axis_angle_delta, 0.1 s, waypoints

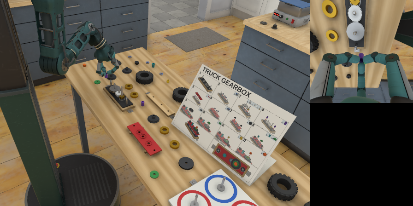R 267 138 97, -1 1 -100, -96 29 1, 10, tips 0 -14 137, 11 7 137, -11 6 137. Base. Camera 35 -993 836, 32 71 -63, 93 -37 5

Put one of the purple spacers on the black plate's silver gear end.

position: 1.9 -1.0 0.7; rotation: -0.33 -0.64 -0.70 0.8; gripper: 0.0; thumb: 0.0 0.9 -0.7; index: -1.2 -0.7 -0.9; middle: 1.2 -0.7 -1.0
base: 0.0 0.0 0.0
